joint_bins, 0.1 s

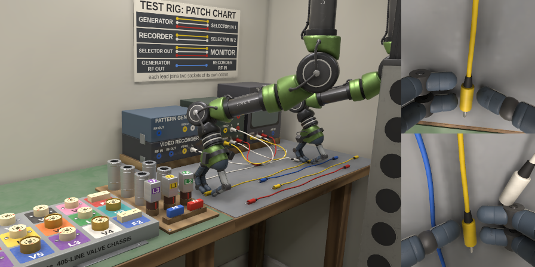R joints -18 -12 84 8 -108 19, 279 -151 -2, 5 -6 -100, 100 0 5, 15, tips 0 -16 126, 12 16 130, -12 17 130. L joints 27 -9 81 -20 -104 -25, 280 369 -1, 5 8 -100, -100 1 -5, 16, tips 0 16 126, 12 -18 130, -12 -16 130. Torso joints 758. Base. Camera -470 1099 413, 72 -66 -21, -67 -74 3

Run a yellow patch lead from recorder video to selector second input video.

128 128 128 128 128 128 46 128 128 128 128 128 128 128 128 128 128 128 128 128 128 128 17 128 127 128 128 128 128 128 128 128 128 128 128 128
